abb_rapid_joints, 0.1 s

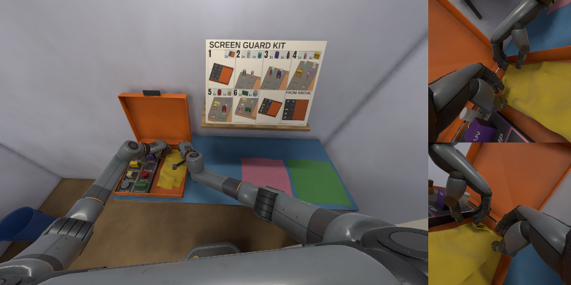R joints 33 2 -59 51 -38 -27 96, 628 138 45, 33 29 -90, 90 18 39, 22, tips 17 28 123, 25 66 125, 6 66 125, -14 66 121. L joints 20 32 -15 58 -99 45 111, 626 228 42, 15 -10 -98, -70 69 -18, 22, tips 17 -27 124, 25 -66 124, 6 -66 125, -14 -66 121. Torso joints 767. Base. Head -5 50. Camera 127 -6 718, 64 -6 -77, -9 -100 0
T_ROB_R: MoveAbsJ [33.3,1.6,-59.1,50.5,-38.1,-27.0,95.9], vmax, fine, tool0;
T_ROB_R: g_MoveTo 22.2;
T_ROB_R: Set_thumb [16.8,27.6,123.2];
T_ROB_R: Set_index [25.3,66.4,124.6];
T_ROB_R: Set_middle [5.6,66.2,124.7];
T_ROB_R: Set_ring [-14.3,66.3,121.0];
T_ROB_L: MoveAbsJ [20.1,31.7,-15.3,58.0,-98.8,44.9,111.4], vmax, fine, tool0;
T_ROB_L: g_MoveTo 22.5;
T_ROB_L: Set_thumb [16.5,-27.2,123.7];
T_ROB_L: Set_index [25.3,-66.3,124.4];
T_ROB_L: Set_middle [5.6,-65.9,124.7];
T_ROB_L: Set_ring [-14.3,-66.4,120.7];
Set_torso [767.4];
Set_base [0.0,0.0,0.0];
Set_head [-5.0,50.0];

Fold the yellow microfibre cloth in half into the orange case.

T_ROB_R: MoveAbsJ [33.1,3.3,-59.3,56.0,-32.9,-29.9,90.7], vmax, fine, tool0;
T_ROB_R: g_MoveTo 22.0;
T_ROB_R: Set_thumb [16.7,27.8,123.2];
T_ROB_R: Set_index [25.7,66.3,124.6];
T_ROB_R: Set_middle [5.6,67.0,124.4];
T_ROB_R: Set_ring [-13.9,66.7,121.1];
T_ROB_L: MoveAbsJ [20.2,33.4,-15.6,60.9,-99.6,45.9,114.7], vmax, fine, tool0;
T_ROB_L: g_MoveTo 22.2;
T_ROB_L: Set_thumb [16.6,-26.4,123.6];
T_ROB_L: Set_index [25.1,-66.4,124.4];
T_ROB_L: Set_middle [5.6,-66.0,124.7];
T_ROB_L: Set_ring [-14.2,-66.0,121.0];
Set_head [-4.9,50.0];
